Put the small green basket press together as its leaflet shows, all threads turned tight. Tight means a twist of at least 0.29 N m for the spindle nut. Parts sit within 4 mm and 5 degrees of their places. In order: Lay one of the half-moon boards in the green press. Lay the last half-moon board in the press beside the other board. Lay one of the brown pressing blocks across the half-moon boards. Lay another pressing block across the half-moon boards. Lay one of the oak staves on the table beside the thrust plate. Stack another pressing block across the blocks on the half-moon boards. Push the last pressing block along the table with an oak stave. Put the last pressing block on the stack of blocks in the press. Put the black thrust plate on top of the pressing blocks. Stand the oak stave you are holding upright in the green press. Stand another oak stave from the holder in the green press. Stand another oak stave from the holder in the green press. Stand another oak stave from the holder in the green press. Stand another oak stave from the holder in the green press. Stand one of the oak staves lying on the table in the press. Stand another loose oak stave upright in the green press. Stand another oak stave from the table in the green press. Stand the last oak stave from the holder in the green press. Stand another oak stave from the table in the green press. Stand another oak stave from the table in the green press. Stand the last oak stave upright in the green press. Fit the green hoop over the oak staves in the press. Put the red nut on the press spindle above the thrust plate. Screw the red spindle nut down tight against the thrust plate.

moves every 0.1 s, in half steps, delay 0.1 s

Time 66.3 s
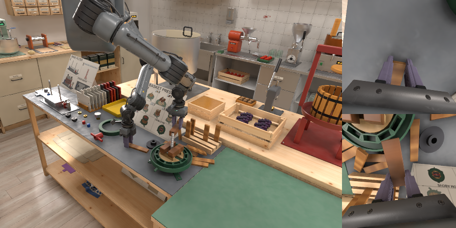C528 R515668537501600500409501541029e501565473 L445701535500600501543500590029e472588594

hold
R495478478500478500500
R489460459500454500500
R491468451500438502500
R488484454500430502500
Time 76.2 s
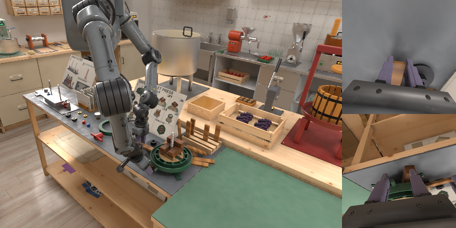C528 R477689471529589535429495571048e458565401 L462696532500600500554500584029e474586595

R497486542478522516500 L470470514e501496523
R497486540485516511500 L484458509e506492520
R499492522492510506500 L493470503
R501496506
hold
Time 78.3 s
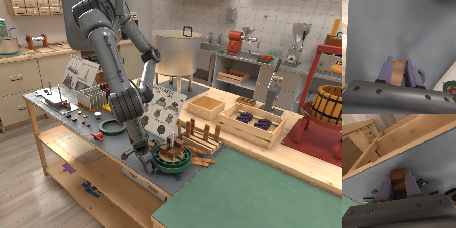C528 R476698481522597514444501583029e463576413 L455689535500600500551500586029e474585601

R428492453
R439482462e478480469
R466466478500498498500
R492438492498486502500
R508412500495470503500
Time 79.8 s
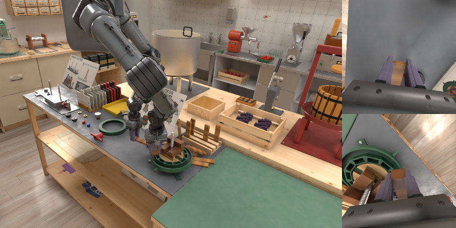C528 R487668479493598517406499467029e482552409 L455689535500600500551500586029e474585601

R583480521509438504500e559476550
R578474517508450502500e555474549
R549480511506470501500
R514494503
hold
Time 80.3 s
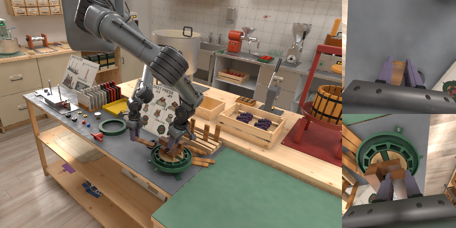C528 R507662483480597517435501424029e496546421 L455689535500600500551500586029e474585602

hold
R507510506
R510520510498500500500
R508520512
R506518508
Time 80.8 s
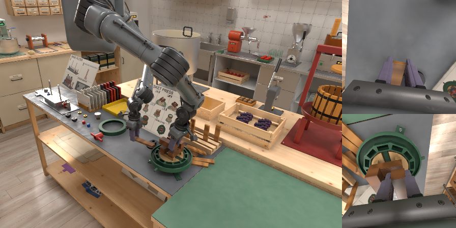C528 R508665485480597517436500424029e497548423 L455689535500600500551500586029e474585601

R504518501
R500518500500500500513
R500512500
hold
R500502500498502498500
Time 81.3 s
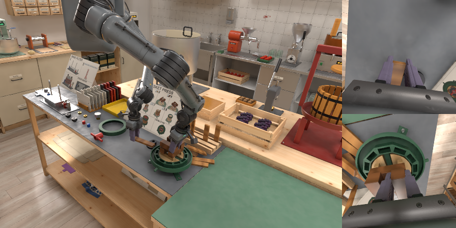C528 R509669485480597517436500423029e497551426 L455689535500600500551500586029e474585601

hold
hold
hold
hold
R500478500 L508482518
R500452502500500500512 L518462537
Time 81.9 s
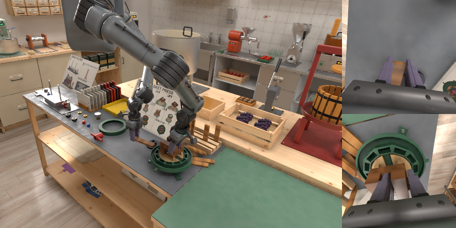C528 R509669485481597516435500424042e497550425 L455688536499600500551500586029e474585603

R502422509 L528450549
R497400514496498499500 L527446553e520464558
R492390525492498498500 L529444556e520458558
R489388539493498496500 L530444558e514458558
R482396553491496496500 L528444558e509458559
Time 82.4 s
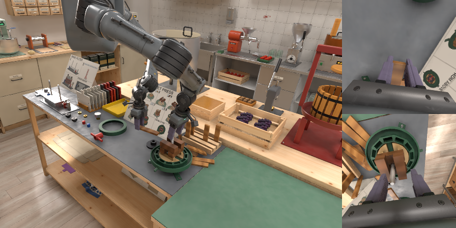C528 R508644490483598513436499423054e499537421 L462674550500600500551500586029e479574620

R475412566489496493500 L527444555e508456557
R468448579488496491500 L528444558e506452557
R460488585490496492500 L529444556
R456530588492496492500e537528609 L528444558
R457564585494498492500e525546610 L527444555
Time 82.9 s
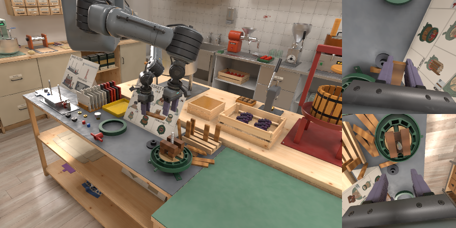C528 R500629507490599504438497422054e508533436 L469659564500600500550500586029e480564633

R459584575495500493500e508562600 L527444555
R461594565497500493500e493570587 L527446553
R467602558499498494500e483572576 L524452548
R470606553499498494500e474572570 L520460537
R472608545499500494500e468570562 L512478521
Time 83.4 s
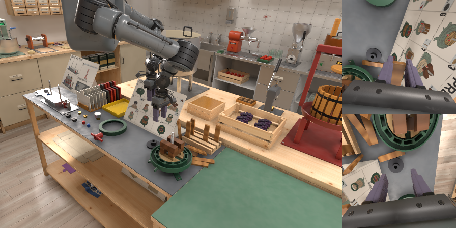C528 R489652528496600500439497421054e509550464 L476644579500600500551500586029e475549648

R473610539e463566555
R479610530501500496500e459562548
R484602525e456556541
R491560514e472532523
hold
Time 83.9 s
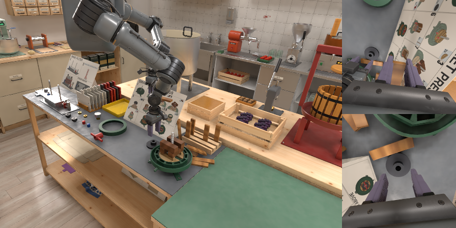C528 R482682538500600499439499421054e498568480 L478641582499600501551500586029e474547651

R505500497
hold
R500506500
R502534498
R504562499502502498500
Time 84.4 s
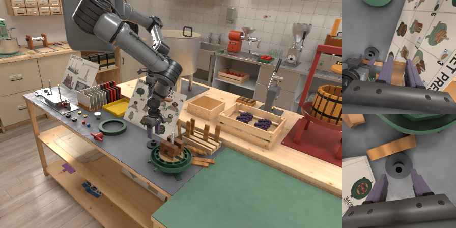C528 R482685538500600500439500421054e497570481 L478641582500600500551500586029e474547651

R502562500
R500548498
R500524500
R500506500
hold
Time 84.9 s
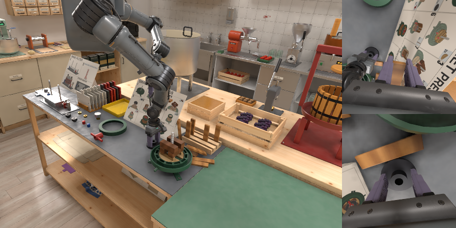C528 R482698538500600501438501421054e490577484 L478641582500600500551500586029e474547651

R502500498500500500460
R500500500500500500460
R500500500500500500460
hold
R500500500500500500460
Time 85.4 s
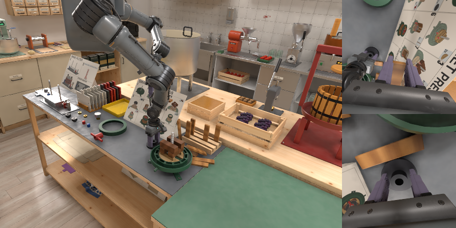C528 R482698538501600501438501421041e490576484 L478641582500600500551500586029e474547651

R500500500500500500465
hold
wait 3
R500480500
R502458500
R507430495e538462476
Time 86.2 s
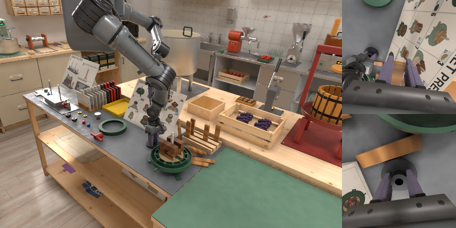C528 R482695538501600501438501421035e491576483 L478641582499600500551500586029e474547651

R510408484e547450465
R517398469500502500500e548444449
R524398458e544440440 L500500500
R530400447e540438433
R536404440500502502500e532436429
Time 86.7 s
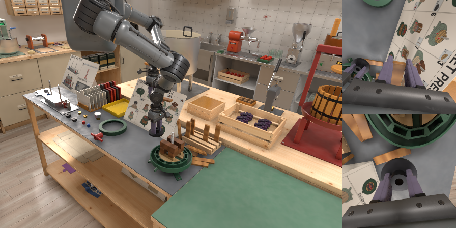C528 R487670530501600501437501422035e503562471 L478641582500600500551500586029e474547651

R537410435e525434426
R538416433e517434422
R541422425500502500500e506438417
R544430422e499436414
R544446424500502500500
